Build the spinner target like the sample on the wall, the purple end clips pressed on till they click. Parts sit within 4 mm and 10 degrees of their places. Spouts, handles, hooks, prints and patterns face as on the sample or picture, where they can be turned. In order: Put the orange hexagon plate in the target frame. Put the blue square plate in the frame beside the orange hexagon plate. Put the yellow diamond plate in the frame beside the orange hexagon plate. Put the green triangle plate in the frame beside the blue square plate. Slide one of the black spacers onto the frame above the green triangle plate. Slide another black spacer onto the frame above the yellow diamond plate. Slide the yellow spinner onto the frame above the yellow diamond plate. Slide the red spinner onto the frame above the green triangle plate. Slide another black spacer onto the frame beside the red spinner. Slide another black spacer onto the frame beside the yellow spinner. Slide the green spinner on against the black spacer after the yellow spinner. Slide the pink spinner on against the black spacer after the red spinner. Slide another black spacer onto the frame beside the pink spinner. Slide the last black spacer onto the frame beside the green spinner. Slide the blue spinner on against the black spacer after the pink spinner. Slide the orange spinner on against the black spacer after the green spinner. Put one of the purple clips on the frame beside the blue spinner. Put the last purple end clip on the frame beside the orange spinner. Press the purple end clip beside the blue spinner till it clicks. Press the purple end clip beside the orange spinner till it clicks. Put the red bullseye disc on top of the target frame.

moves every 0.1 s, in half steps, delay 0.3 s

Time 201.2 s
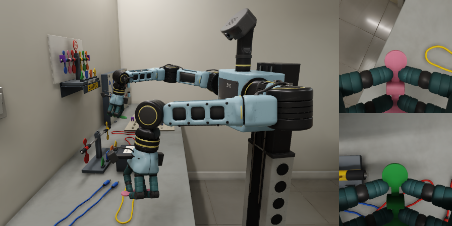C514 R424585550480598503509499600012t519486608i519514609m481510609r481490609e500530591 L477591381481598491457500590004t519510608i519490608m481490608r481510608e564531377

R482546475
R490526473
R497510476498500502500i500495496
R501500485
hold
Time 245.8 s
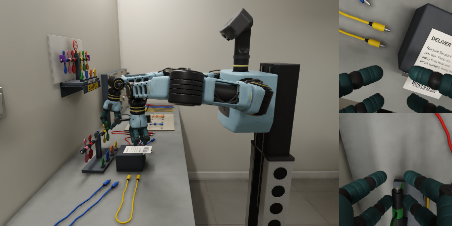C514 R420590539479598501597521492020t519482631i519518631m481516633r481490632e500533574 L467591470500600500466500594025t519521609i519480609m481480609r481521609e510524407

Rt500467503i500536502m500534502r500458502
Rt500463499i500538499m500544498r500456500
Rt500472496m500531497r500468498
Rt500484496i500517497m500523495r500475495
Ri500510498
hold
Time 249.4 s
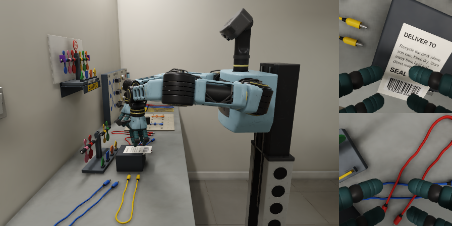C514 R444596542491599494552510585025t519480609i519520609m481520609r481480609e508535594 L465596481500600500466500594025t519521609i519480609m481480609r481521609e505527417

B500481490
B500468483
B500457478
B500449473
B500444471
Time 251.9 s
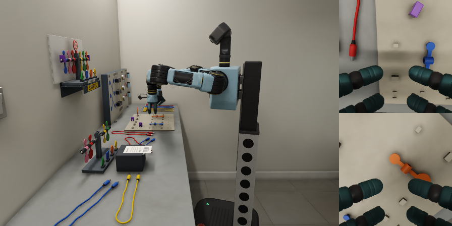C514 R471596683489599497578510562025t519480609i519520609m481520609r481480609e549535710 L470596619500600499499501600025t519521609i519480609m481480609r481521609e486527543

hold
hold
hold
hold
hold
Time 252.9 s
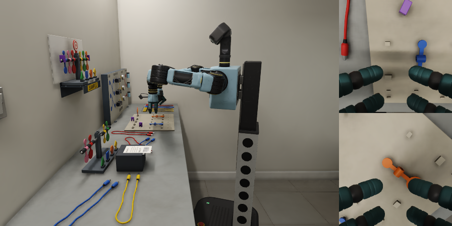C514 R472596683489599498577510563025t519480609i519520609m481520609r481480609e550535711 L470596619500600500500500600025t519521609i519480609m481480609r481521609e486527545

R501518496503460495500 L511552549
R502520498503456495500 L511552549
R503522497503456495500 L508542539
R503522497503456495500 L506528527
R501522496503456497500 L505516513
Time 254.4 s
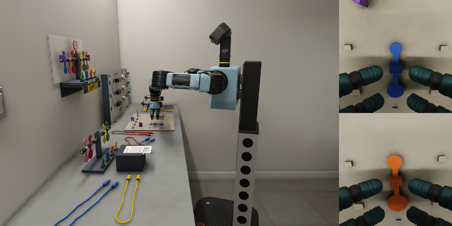C514 R472609683500600500502500600025t519480609i519520609m481520609r481480609e544541706 L472609632500600500500500600025t519521609i519480609m481480609r481521609e487535559

R502498500500500500500
hold
hold
R503506497 L502506498
R503514497 L502514498
R504530499 L502530498
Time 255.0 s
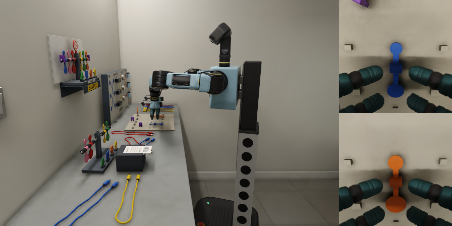C514 R472609683500600500500500600025t519480609i519520609m481520609r481480609e544541706 L472609632500600500500500600025t519521609i519480609m481480609r481521609e487535559

R504540499 L502542500
R504546499 L502546498
R503542497 L502542498
R502530498 L502530498
R502518498 L502518500
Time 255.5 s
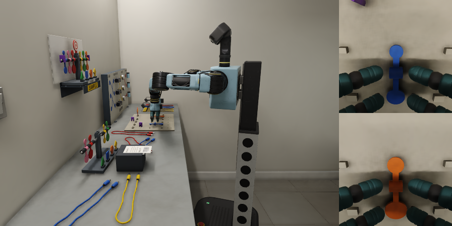C514 R472615683500600500500500600025t519480609i519520609m481520609r481480609e544544705 L472615632500600500500500600025t519521609i519480609m481480609r481521609e487538560

R502508498 L502508500
hold
hold
Rt500505500i500495500m500495500r500505500 Lt500495500i500505500m500505500r500495500
hold
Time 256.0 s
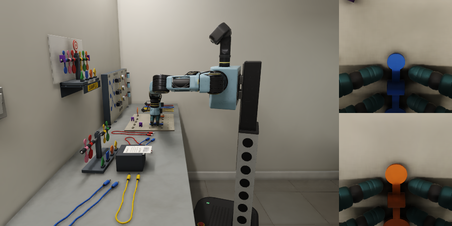C514 R472620683500600500500500600024t519480609i519520609m481520609r481480609e543546704 L472620632500600500500500600025t519521609i519480609m481480609r481521609e487540561

Rt500505500i500495500 Lt500495500i500505500r500495500
Rt500505500i500495500m500495500r500505500 Lt500495500i500505500m500505500r500495500
Rt500505500i500495500m500495500r500505500 L502502498t500495500i500505500m500505500r500495500
Rt500505500i500495500 Lt500495500i500505500r500495500
Rt500505500i500495500m500495500r500504500 Lt500495500i500505500m500504500r500495500
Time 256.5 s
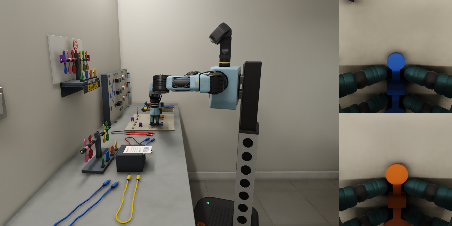C514 R472620682500600500500500600014t519486609i519515609m481515609r481485609e543546704 L472620632500600500500500600014t519515609i519485609m481484609r481516609e487540561

Rt500503501i500495501m500496501r500504501 Lt500495500i500505500m500504500r500496500
Rt500499500i500501500m500500501r500504500 Lt500501500i500499500m500504500r500496500
Rt500501499i500498499m500499499r500501499 Lt500499499i500502499m500501499r500499499
Rt500503498i500496497m500496497r500503497 Lt500498498i500504497m500503497r500497497
Rt500505497i500493496m500494496r500505496 Lt500495497i500507496m500505496r500495496
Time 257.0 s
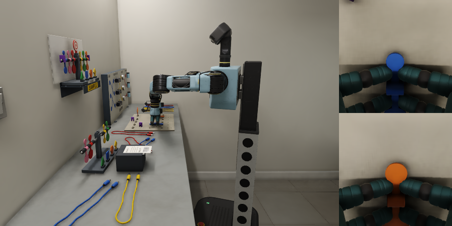C514 R472620683500600500500500600005t519490610i519511610m481511610r481490610e543546704 L472620632500600500500500600005t519510609i519489609m481489609r481510609e487540560

Rm500494496 Lt500496497
hold
Lt500497498
Li500505497
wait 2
R502496500 L502496498
R502490500 L502490498
R502476502500502500500 L499474494
R505460505500504500500 L497460486
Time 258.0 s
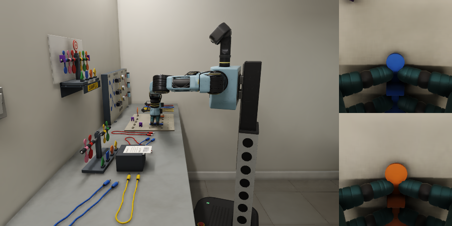C514 R472620683500600500500500600003t519491608i519511608m481510608r481490608e543546704 L472620632500600500500500600003t519509608i519490608m481490608r481510608e487540560

R508446517500512502500 L488450464500500502500
R511440532501520506500 L476448438501502504500
R513438550504530507500 L465454411501502504500
R517440562504536509500 L457460395501502504500
R519442570504540509500 L453462385499502506500e504474403
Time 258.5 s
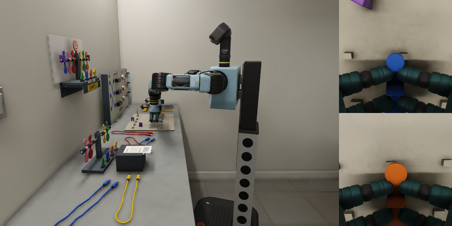C514 R473612686498600500506500600003t519491608i519510609m481510608r481490608e546542707 L470612626499600500500500600003t519509608i519490608m481490608r481510608e486536554

R519444572504542509500 L452464383499502506500e511474401
R519444572504542509500 L452462383499502506500
R519444572506542511500e535472521 L452464381499502506500
R519444572506542511500 L450464382497502507500
R519444572506542511500 L450464382497502507500
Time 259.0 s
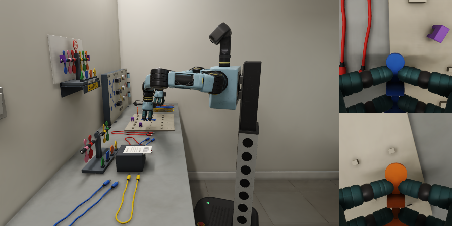C514 R476599701492600505535499594003t519491608i519510609m481510608r481490608e556537715 L460604602494600502502499600003t519509608i519490608m481490608r481510608e487530531

R519446568504540509500 L450464382499502506500
R518452564504536509500 L452464381499502506500
R513462550504528507500 L452464383499502506500e539496434
R510472535503520505500 L452464383497502507500e539494443
R506484517 L452464383497502507500
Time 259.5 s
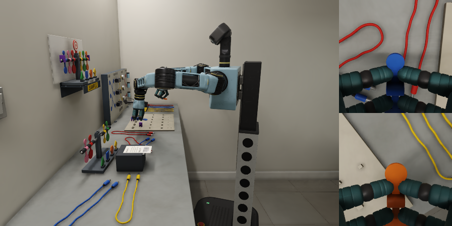C514 R480588717486598512563500578003t519491608i519510609m481510608r481490608e564532719 L448596576489599502504499600003t519509608i519490608m481490608r481510608e495529511

L452464383497502507500
L452464383500502508500
L450464384500502508500
L453464387499502506500
L457466397499502506500
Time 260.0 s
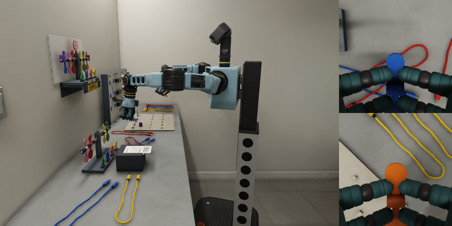C514 R480584722485598514569500572003t519491608i519510609m481510608r481490608e566531720 L438588550484599502506499600003t519509608i519490608m481490608r481510608e504529499

L468474419
L477482441499500504500
L489488470
L497494488498500502500
L502496498
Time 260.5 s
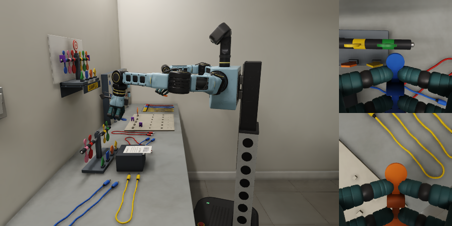C514 R480584722485598514569500572003t519491608i519510609m481510608r481490608e566531720 L429582529481598503507499600003t519509608i519490608m481490608r481510608e509531494

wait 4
L502498502
L503498503
hold
hold
hold
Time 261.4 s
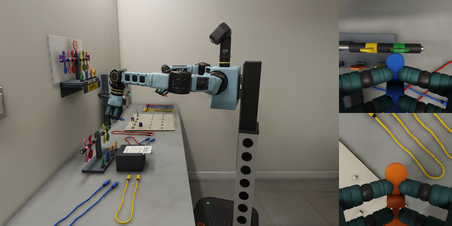C514 R480584722485598514569500572003t519491608i519510609m481510608r481490608e566531720 L428581528480598502507499600003t519509608i519490608m481490608r481510608e509531494

B500501500
B498506500
B494516500
L503500495 B489528500
B485538500
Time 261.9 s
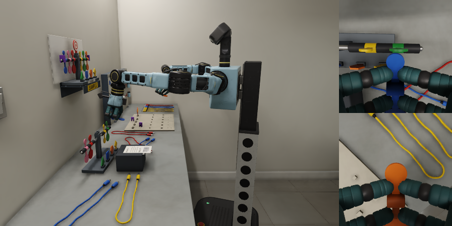C514 R480584721485598514569500572003t519491608i519510609m481510608r481490608e565531719 L428581528480598502507500600003t519509608i519490608m481490608r481510608e509531493

B482547500
B480554499
B479558499
B478560500
B478560500
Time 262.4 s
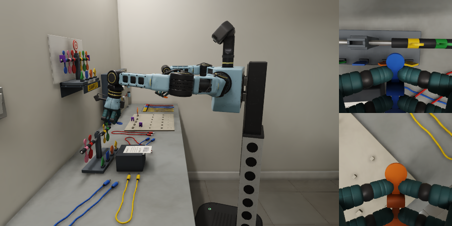C514 R481584698485598514569500572003t519491608i519510609m481510608r481490608e566531696 L429581504480598502507499600003t519509608i519490608m481490608r481510608e510531470

B479557500
B480552500
B483545500
B486536499
B490526500
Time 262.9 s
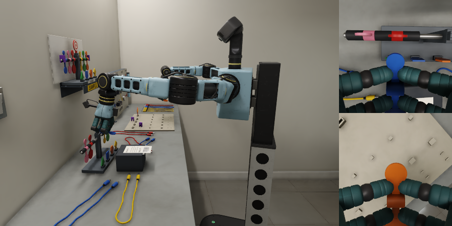C514 R482584664485598515569500572003t519491608i519510609m481510608r481490608e567531663 L429581470480598502507499600003t519509608i519490608m481490608r481510608e510531437

B495514500
hold
hold
hold
hold
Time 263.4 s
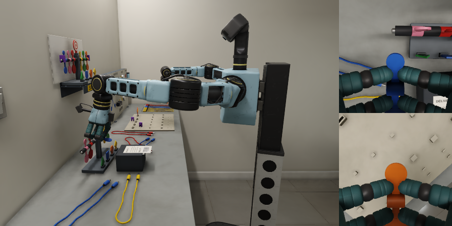C514 R482584651485598515569500572003t519491608i519510609m481510608r481490608e567531650 L429581458480598502507499600003t519509608i519490608m481490608r481510608e510530425

hold
hold
Rt500503498i500494495m500495497
hold
hold
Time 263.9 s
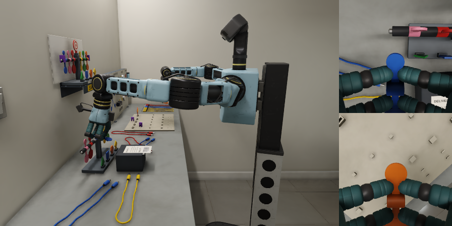C514 R482584652485598514569500572003t519491608i519510609m481510608r481490608e567531650 L429581458480598502507499600003t519509608i519490608m481490608r481510608e510531425

Lt500497499i500506496
L504498499
hold
L497500497
L486506491
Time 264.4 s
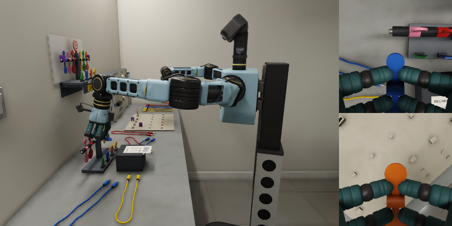C514 R482584652485598514569500572003t519491608i519510608m481510608r481490608e567531650 L429581459480598502507499600003t519510609i519490608m481490608r481510608e510531425

L469514480
L445524465498500500500
L431538456
L429552456497502503500
L445558471
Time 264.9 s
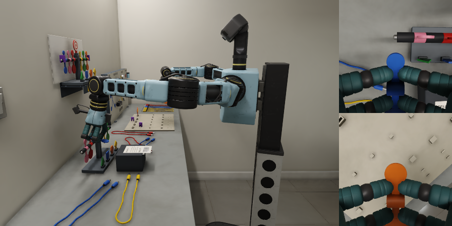C514 R482584652485598514569500572003t519491608i519510608m481510608r481490608e567531650 L424584455480598502507499600003t519510609i519490608m481490608r481510608e507531427

L466554495
Ri500495497 L487542515
L499524525
L503510522
L503500514
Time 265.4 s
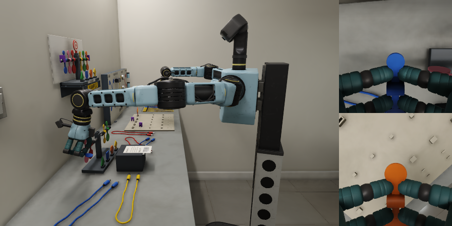C514 R482584652485598514569500572003t519491608i519510608m481510608r481490608e568531650 L413595451480598501508501600003t519510609i519490608m481490608r481510608e500534436

hold
hold
hold
L505498503
L505498505
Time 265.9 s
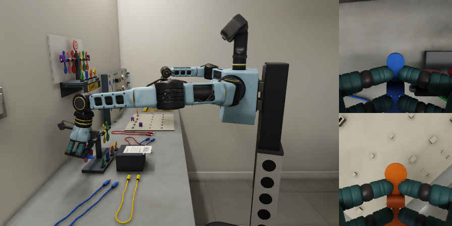C514 R482584652485598514569500572003t519491608i519510608m481510608r481490608e567531650 L413597454479598501508501600003t519510609i519490608m481490608r481510608e499534437

L504498509
L503496514
L504496520
L505498523
L506498527
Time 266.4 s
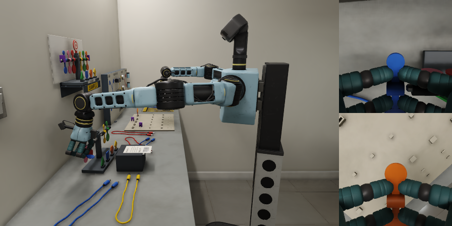C514 R482584652485598514569500572003t519491608i519510608m481510608r481490608e567531650 L413597455479598501508501600003t519510609i519490608m481490608r481510608e499534437

L507498531
L505498534t500496497
L505498534
L506498527
L505498522
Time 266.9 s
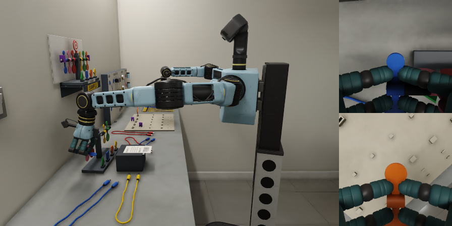C514 R482584652485598514569500572003t519491608i519510608m481510608r481490608e567531650 L413597461479598501508501600003t519510609i519490608m481490608r481510608e498534438

hold
L503498505
hold
hold
hold
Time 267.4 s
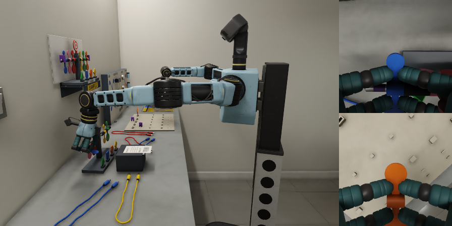C514 R482584652485598514569500572003t519491608i519510608m481510608r481490608e567531650 L414597465479598501508501600003t519509608i519490608m481490608r481510608e497534439

Lt500499501i500504500m500502501r500497501
Lt500509512i500492513m500491514r500509514
Lt500528523i500469524m500469524r500531524
Lt500549520i500453521m500453521r500549521
Lt500545510i500455511m500454510r500546510
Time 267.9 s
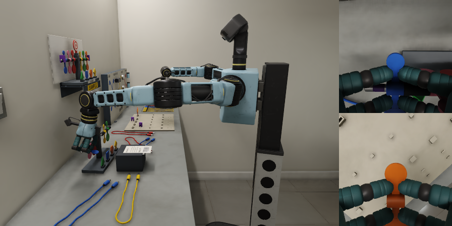C514 R482584652485598514569500572003t519491608i519510608m481510608r481490608e567531650 L414596465479598501508501600006t519511612i519489611m481488612r481511612e497534439

Lm500471502r500529502
Lm500486499r500514498
Lt500505499i500492499m500493499r500507499
Li500495499m500496499r500504499
hold
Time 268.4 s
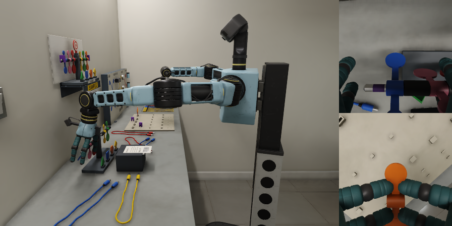C514 R482584652485598514569500572003t519491608i519510608m481510608r481490608e567531650 L414597465479598501508501600108t519564632i519439632m481438632r481562632e497534439

hold
L502484500t500491500i500508500m500508500r500492500
L504466499t500488500i500512500m500512500r500488500
L505438503t500489500i500511500
L508418509502498500500t500489499i500510499m500510499r500490499
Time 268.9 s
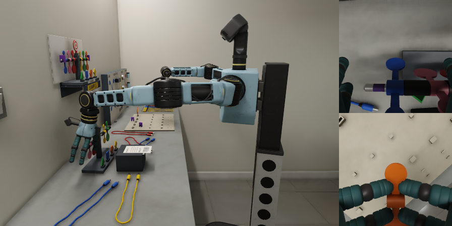C514 R482584652485598514569500572003t519491608i519510608m481510608r481490608e567531650 L414596465479598501508501600112t519564631i519436631m481436632r481564632e497534439

L520416526502492498500t500489499i500510499m500510499r500490499e501466506
L532430546503486495500t500489500i500511500m500511500r500489500e500468508
L548452571505480495500t500487500i500512500m500512500r500488500e501474506
L558470590507474494500t500487500i500512500m500512500r500488500
L567482600507472494500t500488500i500512500m500511500r500489500
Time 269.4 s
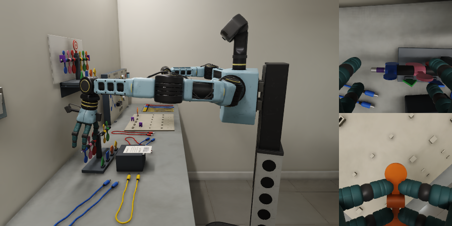C514 R482584652485598514569500572003t519491608i519510608m481510608r481490608e567531650 L416581469480598501504500600076t519545631i519453631m481453631r481547631e498528439

L569486604509470494500t500488500i500512500m500512500r500488500
L570488606509470494500t500488500i500512500m500512500r500488500
L570490606509470492500t500495500i500512500m500512500r500488500
L570494606509470492500t500496500i500505500m500506500r500494500
L570498606509470492500t500498500i500505500m500506500r500495500e484484538
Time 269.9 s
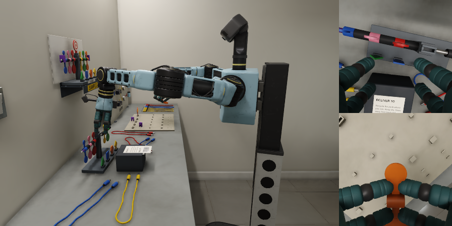C514 R482584652485598514569500572003t519491608i519510608m481510608r481490608e567531650 L430576491483598502483495598040t519526631i519470631m481469631r481530631e498525440

L570504606509470494500t500496500i500504499m500504499r500496499e483484543
L569508604509470494500t500499500i500501500m500501500r500499500e481488547
L569516604511470494500i500501500m500501500r500499500e480494551
L569522602511470494500
L567528602509472494500
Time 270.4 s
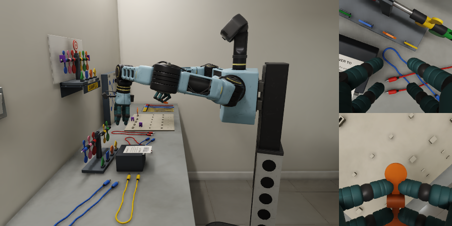C514 R482584652485598514569500572003t519491608i519510608m481510608r481490608e567531650 L444576515486599505460490591027t519521631i519478631m481478631r481522631e495521448

L567530600509472494500
L566530596509472494500
L560526587509474494500
L548520570507480494500
L533512548505486497500
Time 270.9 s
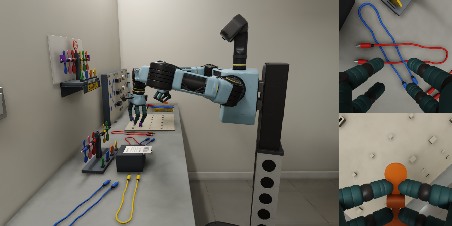C514 R482584652485598514569500572003t519491608i519510608m481510608r481490608e567531650 L459582538489599508440487579027t519522631i519478631m481478631r481522631e490521461

L520506524
hold
hold
hold
hold
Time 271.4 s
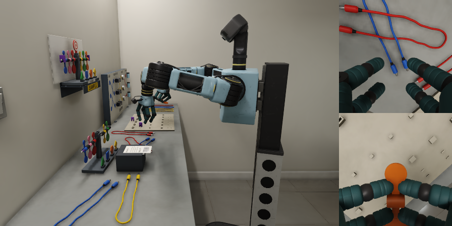C514 R482584652485598514569500572003t519491608i519510608m481510608r481490608e567531650 L466585549490599510432486572027t519522631i519478631m481478631r481522631e489522469

hold
hold
L501500496
L501500494
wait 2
L502498498
hold
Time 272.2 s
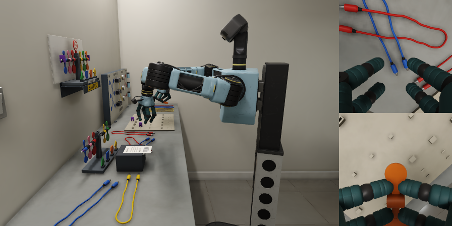C514 R482584652485598514569500572003t519491608i519510608m481510608r481490608e567531650 L466585548490599510432486572027t519522631i519478631m481478631r481522631e489522468

hold
B500500503
B500500511
B500501524
B500502536
B501502547
B501502557
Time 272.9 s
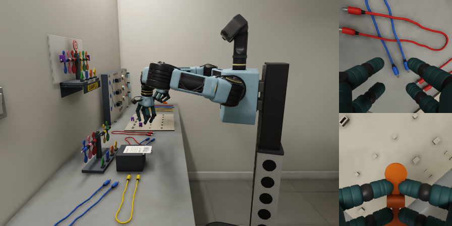C514 R478584649484598513567500574003t519491608i519510608m481510608r481490608e563531649 L465585544490599510430486570027t519522631i519478631m481478631r481522631e491522465

B501502565
B500503571
B500503575
B501503577
B501503577
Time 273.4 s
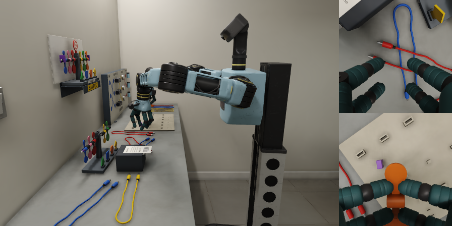C514 R453584620482598510549500587003t519491608i519510608m481510608r481490608e536531639 L463585515488599508416486553027t519522631i519478631m481478631r481522631e506522443

B501503575
B500503570
B500502563
Ri500496498r500505496 B500502555
B501502546
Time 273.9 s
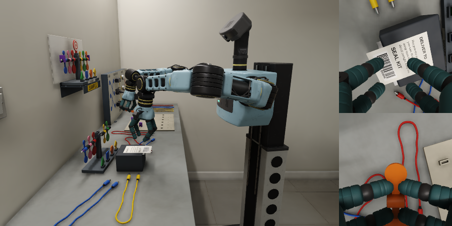C514 R432584575480598505523500597003t519491608i519510608m481510608r481490608e506531617 L471585477487599504405486527027t519522631i519478631m481478631r481522631e532522421

B501502534
B500501522
hold
hold
hold
